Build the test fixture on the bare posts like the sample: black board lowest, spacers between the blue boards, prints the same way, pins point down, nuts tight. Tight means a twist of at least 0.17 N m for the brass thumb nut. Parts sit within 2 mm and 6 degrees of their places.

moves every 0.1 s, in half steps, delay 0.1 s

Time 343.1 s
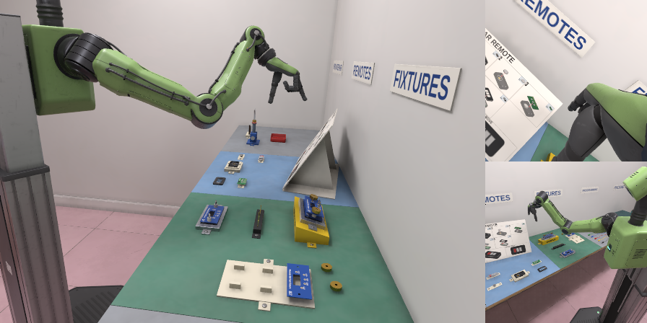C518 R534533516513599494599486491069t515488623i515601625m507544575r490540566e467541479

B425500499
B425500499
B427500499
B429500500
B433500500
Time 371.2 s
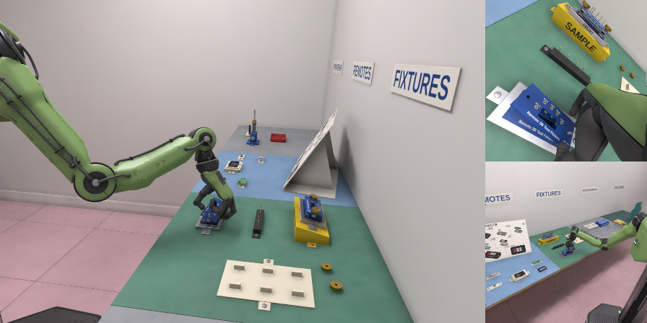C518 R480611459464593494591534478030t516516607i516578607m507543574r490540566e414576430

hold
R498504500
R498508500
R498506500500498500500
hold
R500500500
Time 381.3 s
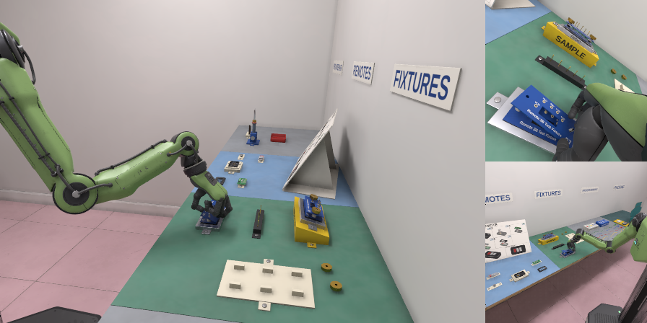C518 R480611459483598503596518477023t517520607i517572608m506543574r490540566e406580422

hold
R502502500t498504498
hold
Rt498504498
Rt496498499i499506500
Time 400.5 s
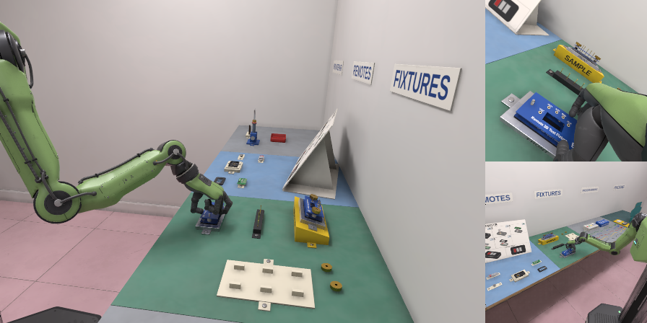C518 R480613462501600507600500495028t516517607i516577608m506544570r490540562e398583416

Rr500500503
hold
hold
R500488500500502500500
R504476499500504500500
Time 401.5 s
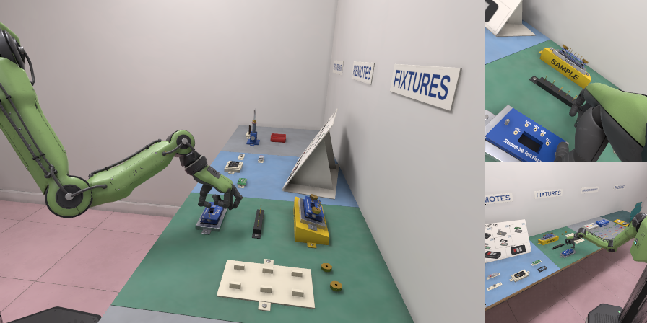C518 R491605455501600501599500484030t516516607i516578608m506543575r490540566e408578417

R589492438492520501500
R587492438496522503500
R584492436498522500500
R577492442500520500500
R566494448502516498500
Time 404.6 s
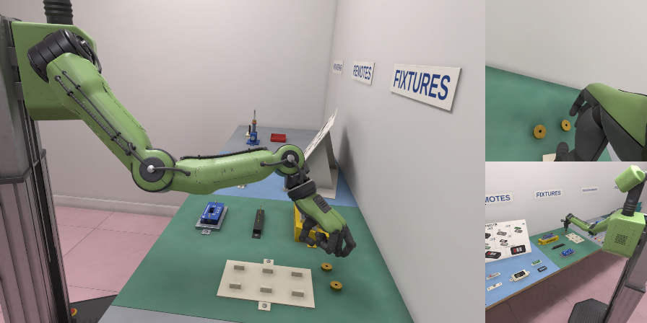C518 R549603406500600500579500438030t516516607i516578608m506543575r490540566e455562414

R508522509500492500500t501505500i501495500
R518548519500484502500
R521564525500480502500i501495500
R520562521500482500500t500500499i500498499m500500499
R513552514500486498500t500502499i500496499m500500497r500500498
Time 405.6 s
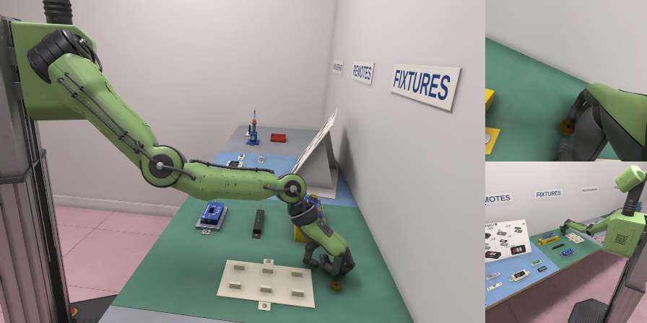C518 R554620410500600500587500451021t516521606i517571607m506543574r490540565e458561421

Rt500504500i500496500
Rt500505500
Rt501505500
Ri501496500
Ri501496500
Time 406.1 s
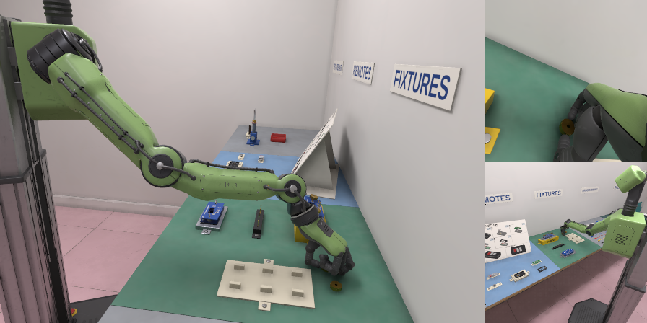C518 R554620410500600500587500451014t517526606i517568607m506543574r490540566e458561421

Rt500501500i500496500
Rt500502500i500496500
Rt500503500i499500500
Rt500500499i500499499
Rt500502499i500497499m500500497r500500498
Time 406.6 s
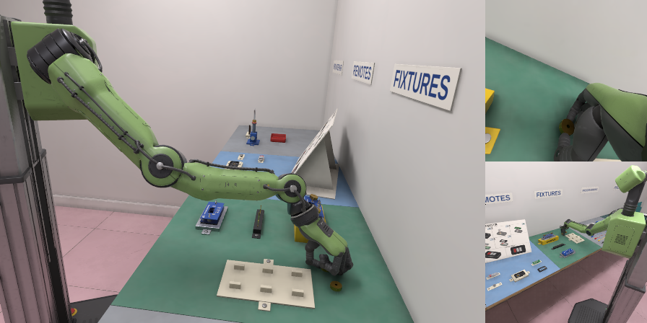C518 R554620410500600500587500451011t517528607i517565608m506543574r490540566e458561421

Rt500501499r500500497
Rt500502499m500500497
Rt500503499i500496499m500500497r500500497
Rm500500497r500500497
Rm500500497
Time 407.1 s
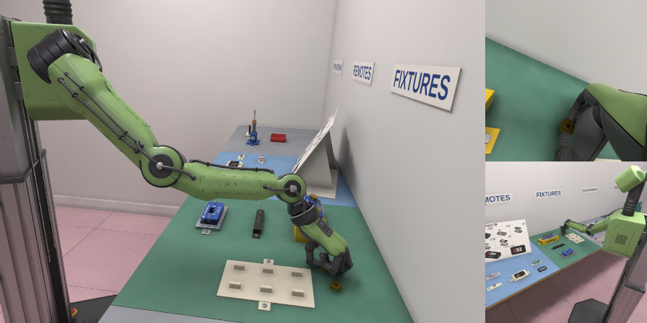C518 R554620410500600500587500451010t517529606i518564608m506543569r490540561e458561421

R500494502m500500497r500501498
R500470502500502500500
R496444503498506502500
R476432516497504505500
R453436533495498505500
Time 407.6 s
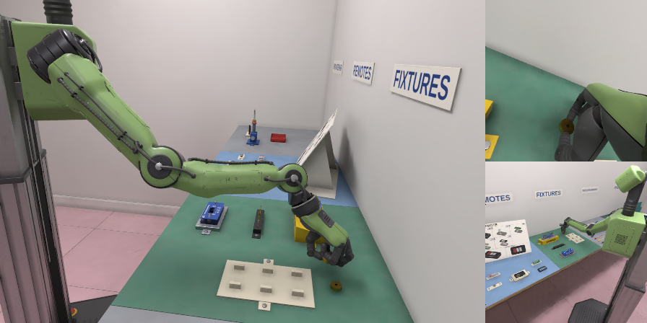C518 R553612411499600500586501449010t517529606i518564608m506543566r490541560e458562420

R429458549493490505500
R415480558493484505500
R408496563494480503500
R408498563496480501500
R408496563498480500500
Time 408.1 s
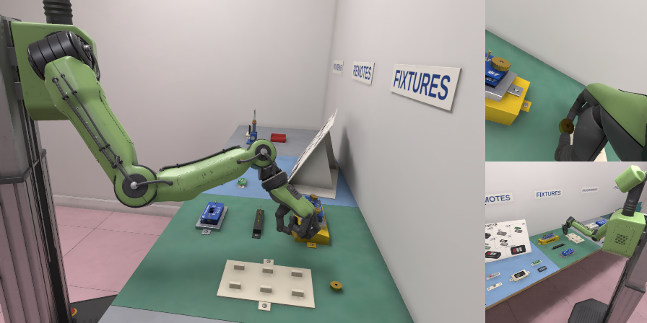C518 R531604424497600493592500461010t517529606i518564608m506543566r490541560e441574415

R408498563502480500500
R408498563504480497500
R408498563506482499500
R415498558508486501500
R425498550508488501500
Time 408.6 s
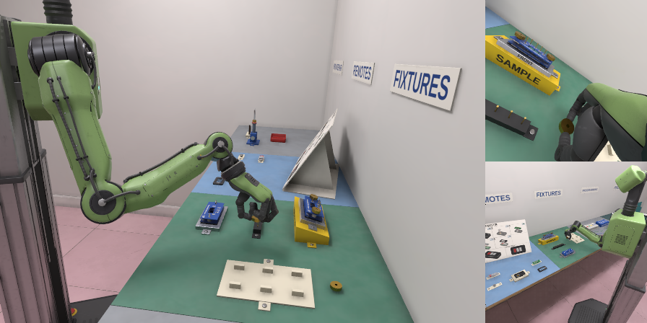C518 R508603439500600496597499475010t517529606i518564608m506543566r490541560e423582414

R444500540506490501500
R460500529506494501500t500501499i501496498m500501500
R479500518
Rm500500501
Ri500497499
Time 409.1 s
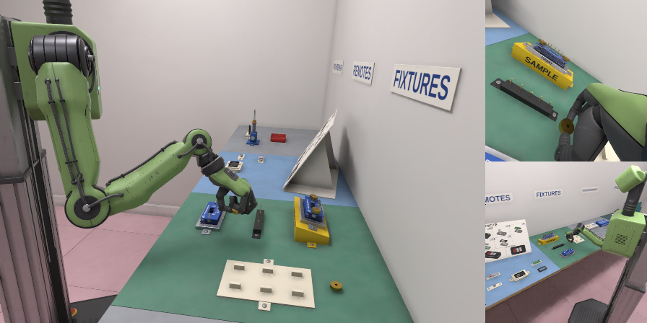C518 R499602445500600500598500480010t517529606i518564608m506544567r490541560e416585416

Rt500501500r500500501
B500500501
B500500510
R500500500 B500500526
R500500502 B500500545
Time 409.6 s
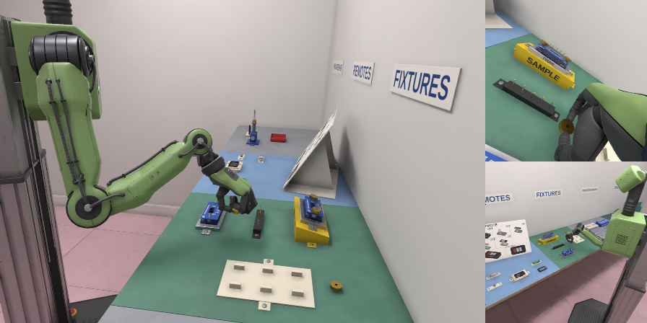C518 R500603449500600500598500483010t517529607i518564608m506544567r490541560e418585417

B500500559
R501500504 B500500567
B500500568
B500500561
B501500549
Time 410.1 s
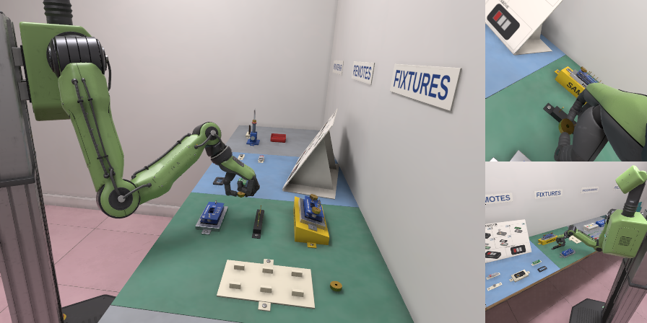C518 R502603479500600500600500505010t517529607i518564608m506544567r490541560e429585430

B501500532
R500500498 B499500514
B489500505
B474500506
B459500509
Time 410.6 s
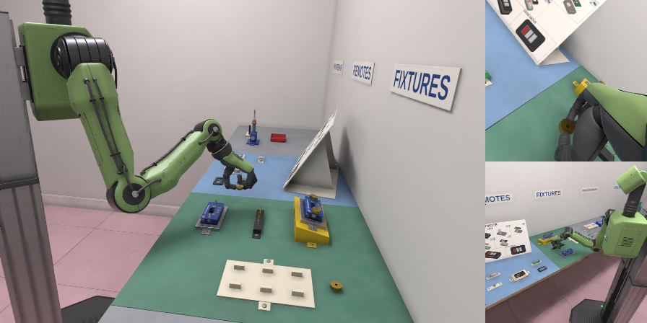C518 R499603487500600500599500513010t517529607i518564608m506544567r490541560e429585432

B452500508
R495496497 B456500508
B469500506
B486500502
hold
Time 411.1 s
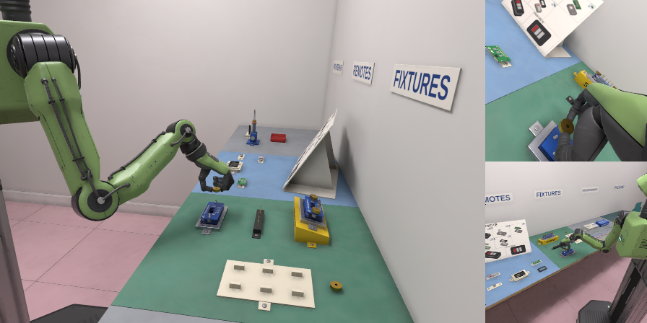C518 R483602479500600501599500515010t517529607i518564608m506544567r490541560e416585422

hold
hold
hold
hold
hold
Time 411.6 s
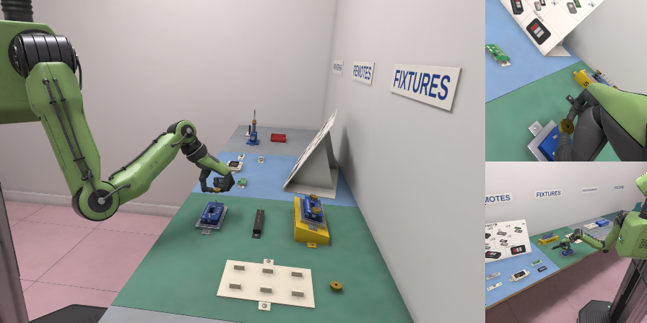C518 R483602479500600500599500515010t517529607i518564608m506544567r490541560e416585423

hold
R500500500
hold
hold
R500508498
R497522496500498500500
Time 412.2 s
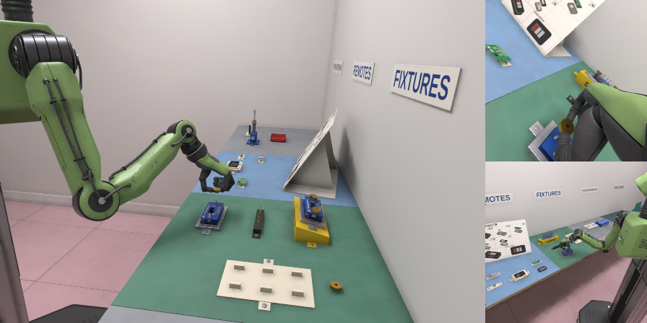C518 R484603480500600500599500515010t517529607i518564608m506544567r490541560e416585423

R495528497
R495524497500496500500
R497516496
hold
hold
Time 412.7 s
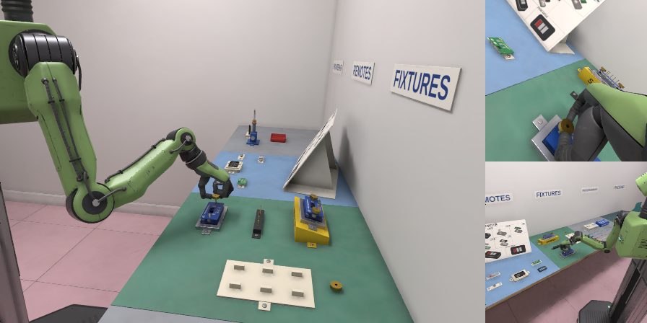C518 R483608478500600500598500517010t517529607i518564608m506544567r490541560e413585421

hold
R502502502
R502506502
R502508502
R500506500
R500504500
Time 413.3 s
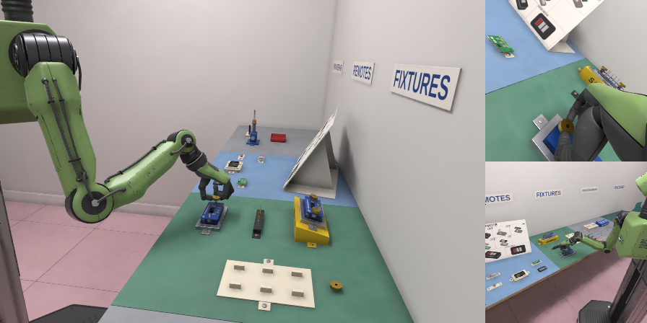C518 R483609479500600500598500517010t517529607i518564608m506544567r490541560e413585421

hold
hold
hold
R498506500498498500500
R498512500
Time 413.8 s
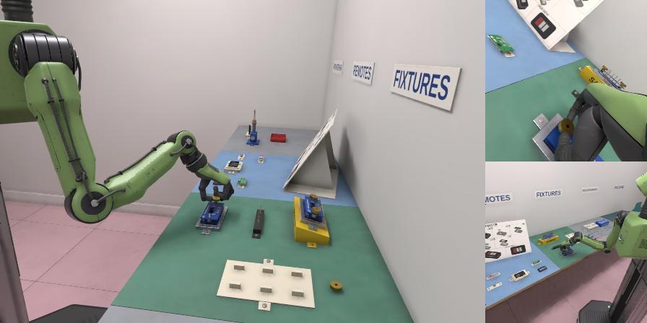C518 R483610479500600500598500517010t517529607i518564608m506544567r490541560e413586421

hold
hold
R500500502500500500500
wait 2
Rt500500499i500499500
Rt500499500i500501500
Rt500498500i500502500
Rt500496500i500504500
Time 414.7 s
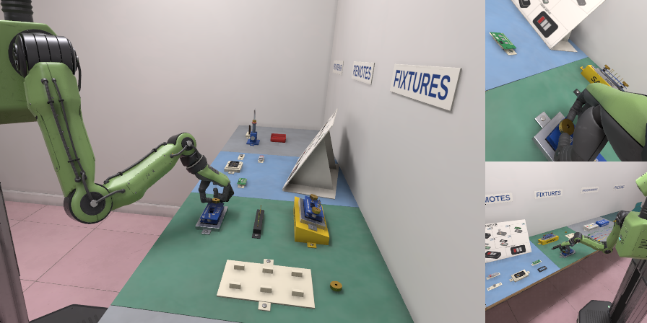C518 R483611479499600500598501519012t517527607i517565608m506544567r490541560e412586421

Rt500496500
Ri500503500
Rt500499500m500500503r500499503
Rm500500505r500499504
Rt500501500m500500505r500499504
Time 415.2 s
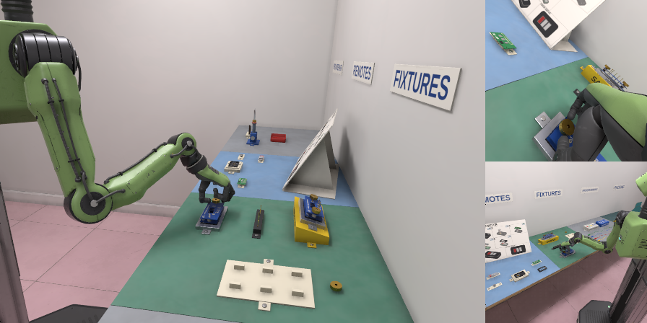C518 R483611479499600500598501519018t517524607i517569608m506543569r490541562e412586421

Rm500500504r500500503
hold
hold
R483502509500490500500
R471502517500484498500
R481502505500494500500
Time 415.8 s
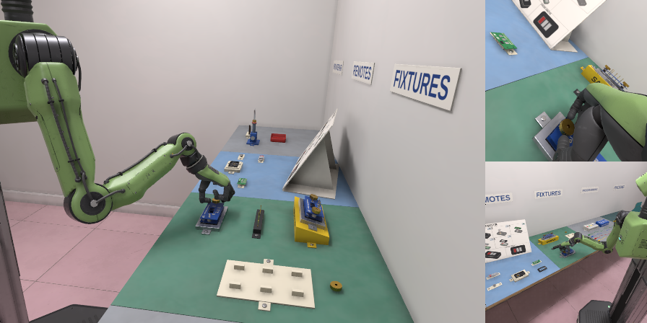C518 R481612480500600500597500523017t517524607i517570608m506543574r490540566e410587421

R499500484500508500500
R505500469500514500500
R504502465500514500500i499496499
R521500480500512500500i499495498
R540500499500510500500
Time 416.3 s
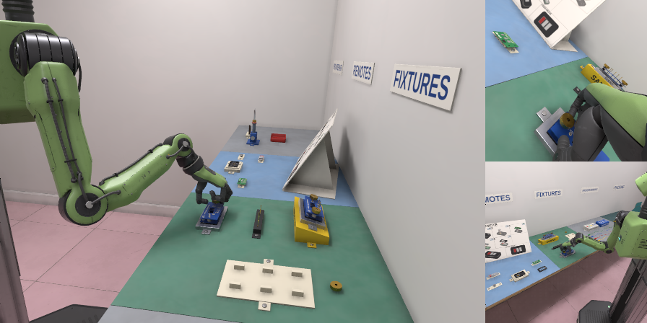C518 R481612476500600500599500517017t517524607i517571608m506543574r490540566e411585417

R534498518500502500500i500499500
R508500525500492500500i500501500
R497498531500486500500t501502499
R498498533500486500500t504502499i500501500
R481500522500488500500
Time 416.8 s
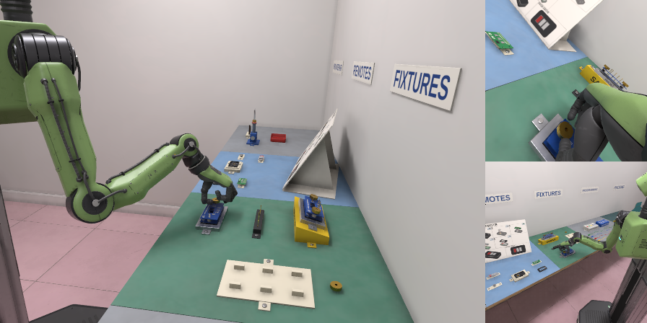C518 R485612479500600500598500519018t514523607i517569607m506543574r490540566e413586422

R464502502500490500500t503503498
R470500481500500500500t501502499
R491498471502510500500t499500500
R503500469500514500500
R503502469500514500500i500496499
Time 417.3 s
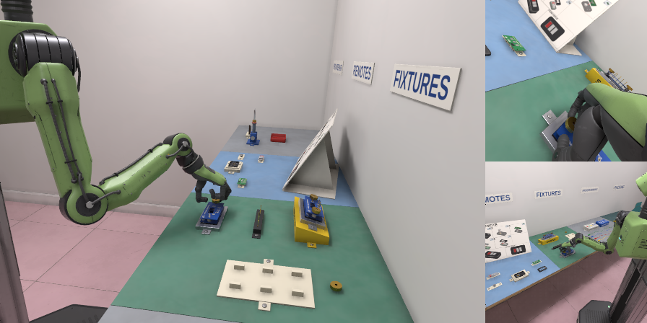C518 R481611479500600500598500521018t518525606i517573608m506543574r490540566e410586419

R521500480500512500500
R540500499500510500500i500495499
R534498518500500500500i500499500
R507500527500490500500
R497498531500486500500i500501500
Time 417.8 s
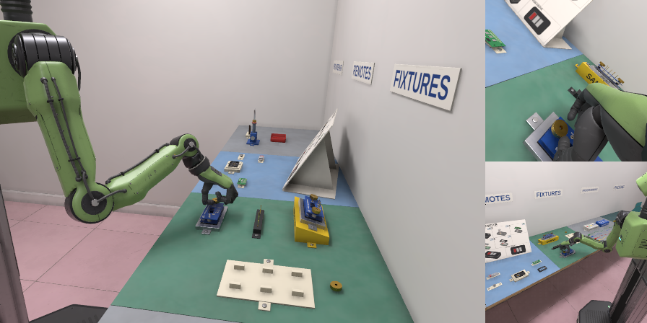C518 R486612477500600500599500516018t514523607i517568608m506543574r490540566e414585421

R498498533500488500500t504502500
R481498522500488500500t504502499
R462500503500490500500t503503498
R471502483500500500500
R493498473500510500500t499500500
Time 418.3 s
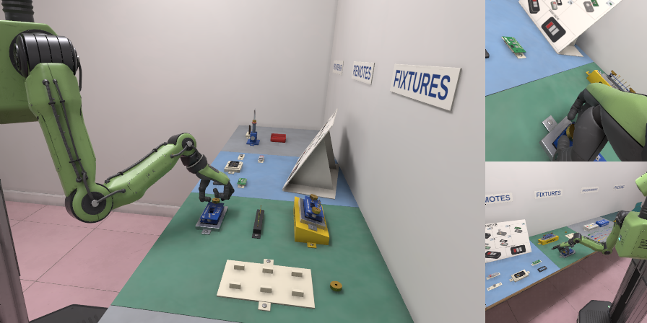C518 R480612481500600500597500525017t518525606i517569608m506543574r490540566e409587421

R503500469500514500500
R502502467500514500500
R521502480500512500500i500496499
R540500499500510500500i500496499
R532498519500500500500i500499500
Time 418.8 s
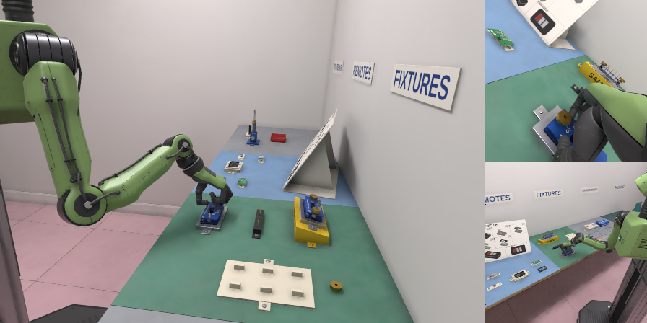C518 R483612476500600500599500515017t517524606i517569608m506543574r490540566e413585418

R507500527500490500500
R497498531500486500500t502501500
R500496533500488500500
R481500522500488500500t504502499
R462502503500490500500t503503498
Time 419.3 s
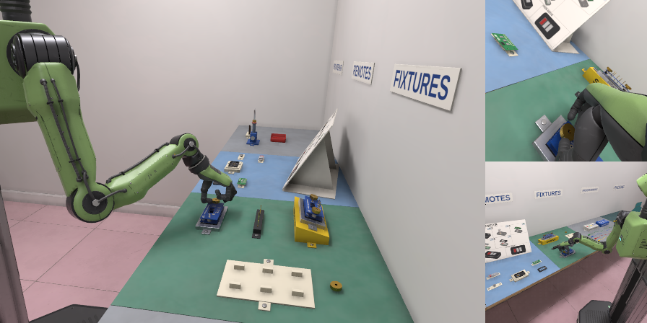C518 R484611482500600500597500522019t516522607i517569608m506543574r490540566e412586424

R468500481500500500500t501502499
R493498473500510500500
R505500469500514500500t499500501
R504502467500514500500
R521500480500512500500
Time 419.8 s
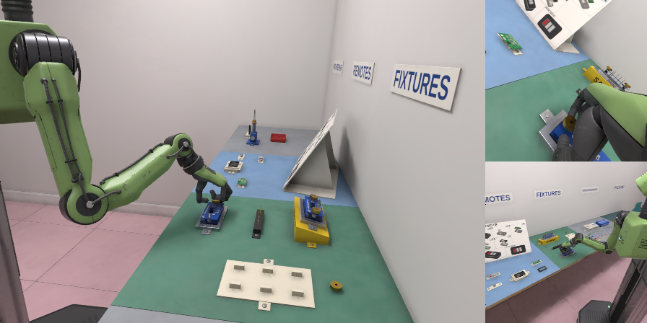C518 R481612478500600500598500519018t518525606i517572609m506543574r490540566e411585417

R540500499500510500500i500496499
R532498519500500500500i500499500
R507500527500492500500
R497498531500486500500i500501500
R498498533500488500500t504502499
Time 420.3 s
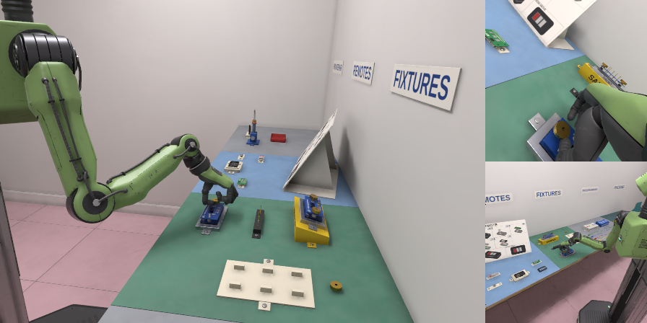C518 R485612479500600500598500518018t514523607i517569608m506543574r490540566e413586422

R481500522500488500500
R462502503500490500500t503503498
R471500483500498500500t501502499
R493498473502510500500t499500500
R505500469500514500500
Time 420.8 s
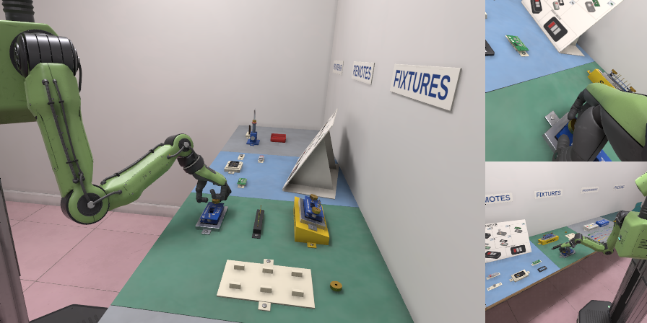C518 R480612480500600500597500524017t518525606i517572608m506543574r490540566e410586420

R502502467500514500500
R521500480500512500500i500496499
R540498499500510500500i500496499
R532498519500500500500i500499499
R507500527500490500500
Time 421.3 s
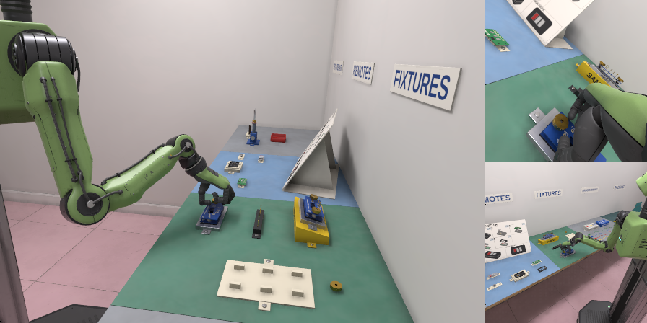C518 R485612476500600500599500514017t517524606i517569608m506543574r490540566e413585418

R497498531500486500500t502501500i500501500
R504498534500488500500t504501500
R509498527t505502499
hold
Rt501504498
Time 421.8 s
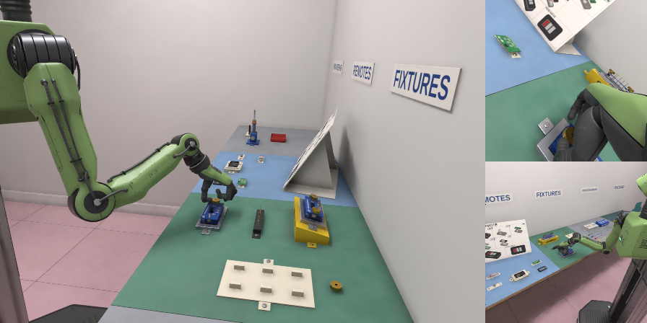C518 R485612483500600500597500522019t519522608i517570607m506543574r490540566e414586425

hold
R500500500t498504498
R496500501500498500500t497505498
R475500496500494500500
R456500490500492500500t497504498
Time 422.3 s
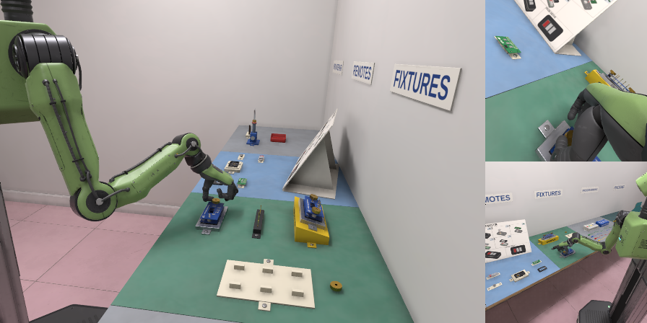C518 R485612483500600500597500523017t519524606i517570607m506543574r490540566e413586424

R466500482500500500500t497502499
R492500475500508500500t499499501
R503502471500514500500t500497502
R502502467500514500500i500496499
R521500480500512500500
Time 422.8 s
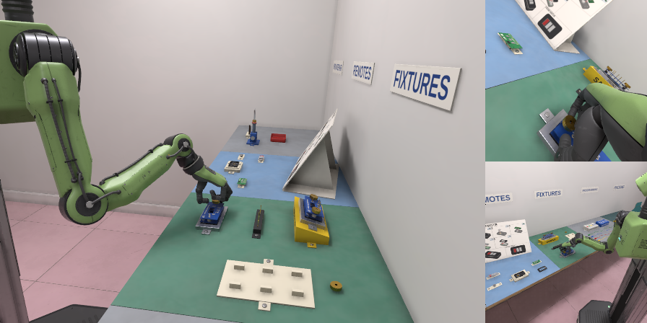C518 R481612477500600500598500519018t516525606i517573608m506543574r490540566e410585417

R540500499500510500500i500495499
R534498518500502500500i500499500
R507500527500492500500
R495498531500486500500i500501500
R498498533500486500500t504502499
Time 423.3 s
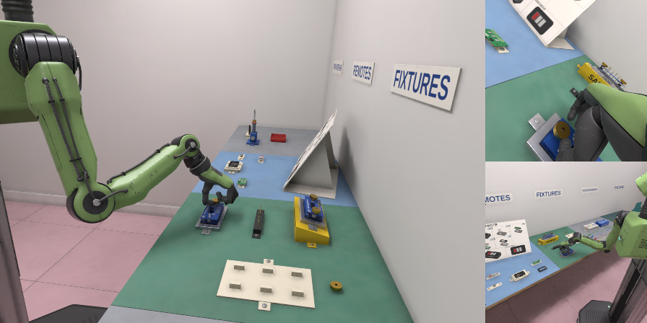C518 R485612479500600500598500518018t514523607i517569607m506543574r490540566e413586422

R481500522500488500500t504502498
R464500502500490500500t503503498
R470500481500500500500
R493498473502508500500t500500501
R503500469500514500500t499499501
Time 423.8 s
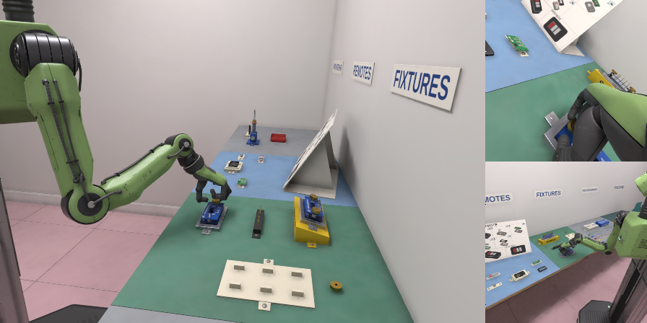C518 R480612480500600500597500524017t518525606i517572608m506543574r490540566e410586420

R502502467500514500500
R521502480500512500500i500496499
R540500499500510500500i500496499
R532498519500500500500i500499500
R507500527500492500500
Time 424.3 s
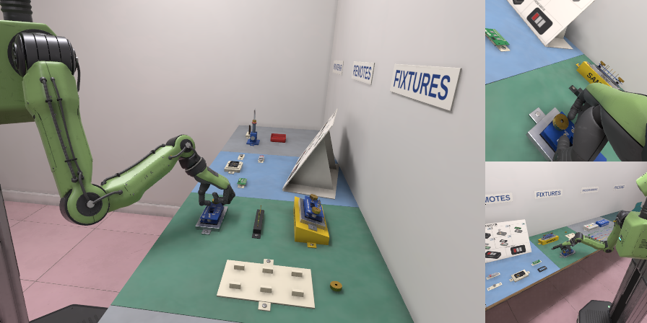C518 R486612476500600500599500514017t517523607i517569607m506543574r490540566e414585420

R497498531500486500500i500501500
R500498533500488500500t504502499
R481500522500488500500
R462502503500490500500t502504498
R468500481500498500500
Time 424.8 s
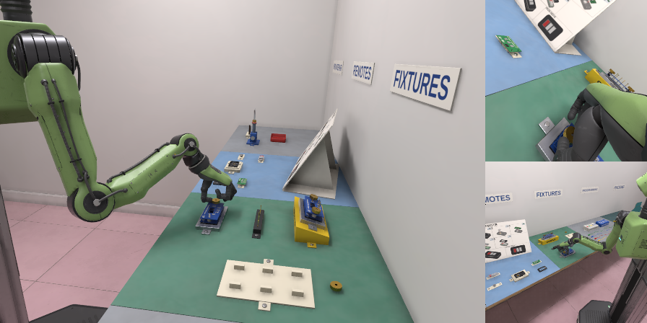C518 R483612482500600500597500524017t518524606i517570607m506543574r490540566e410587423

R493498473500510500500t499500500
R505500469500514500500i500499500
R505502469500514500500
R521500480500512500500i500495499
R540498499500510500500
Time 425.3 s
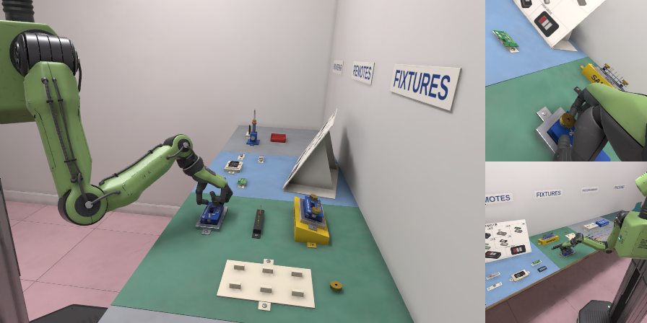C518 R481612476500600500599500517017t517525606i517571608m506543574r490540566e411585417

R532500519500500500500i500499500
R507502527500492500500
R498498533500486500500i500501500
R500496533500488500500t504501500
R481498522500488500500t505502500
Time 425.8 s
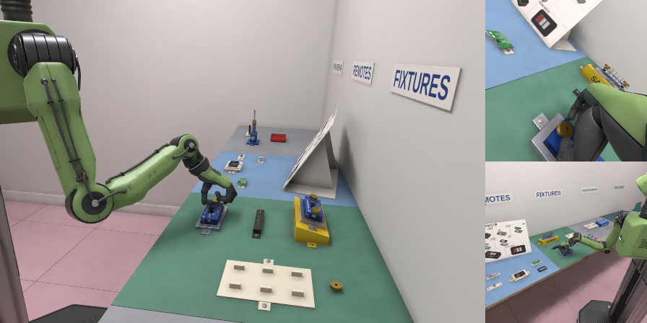C518 R485612480500600499598500521019t514522607i517569607m506543574r490540566e413586424

R462500503500490500500t503503499
R469502483500498500500
R493498473502508500500t499500499
R505500469500514500500t499499500
R504502467500514500500
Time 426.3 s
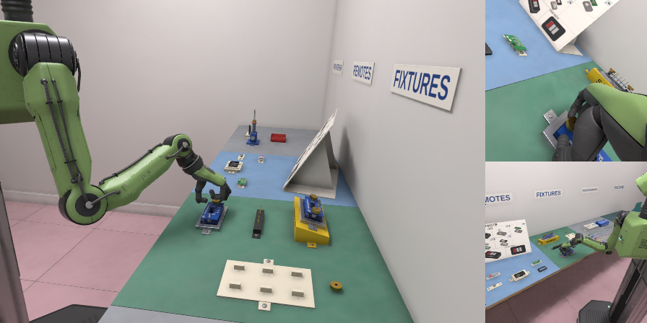C518 R481612479501600500598499522018t518525606i517573608m506543574r490540566e410586419

R521502480500512500500i500496499
R540500499500510500500i500496499
R532498519500502500500i500499500
R507500527500492500500
R497498531500486500500
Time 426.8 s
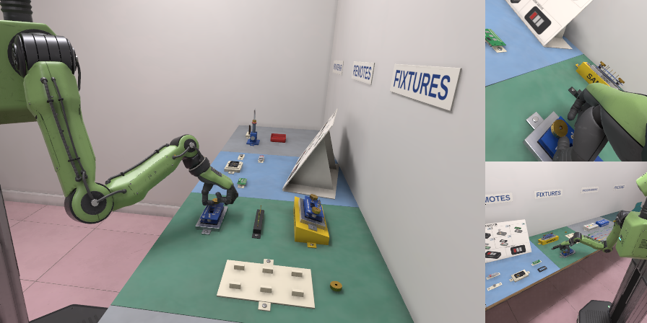C518 R486612477500600500599500516018t515523607i517569607m506543574r490540566e413585421

R500498533500486500500t503502499i500501500
R481498522500488500500
R462500503500490500500t502504498
R469500483500500500500
R491498473502510500500t500501500
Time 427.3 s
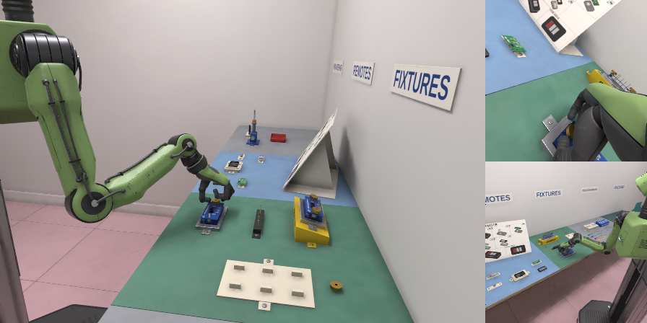C518 R482612482500600499597500525017t517524606i517570607m506543574r490540566e410587423

R503500469500514500500t499499500i500499500
R505502469498512500500i500496499
R521502482500512500500i500495499
R542500497500512500500
R538498506i500499500
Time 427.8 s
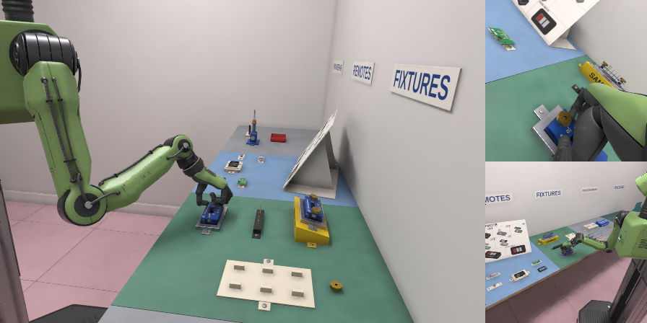C518 R483612476500600500599500515017t517524606i517569607m506543574r490540566e413585418

R519500505
R504498501t501501500i500501500
hold
hold
R496500513500494500500t502501500
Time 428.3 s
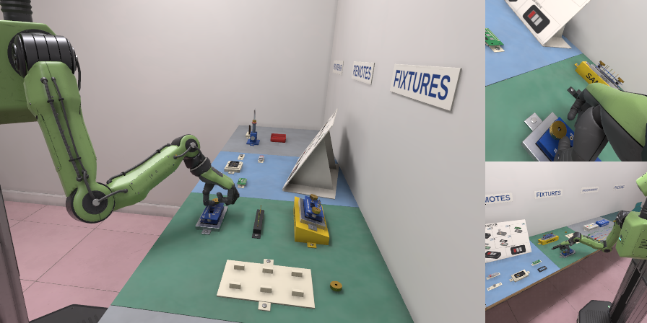C518 R487612476500600500599500513018t516524607i517569607m506543574r490540566e415585419

R490500524500488500500
R494500534500486500500t503502500
R498498535502488500500
R481498522502488500500t504503499
R462500503500490500500t503504498
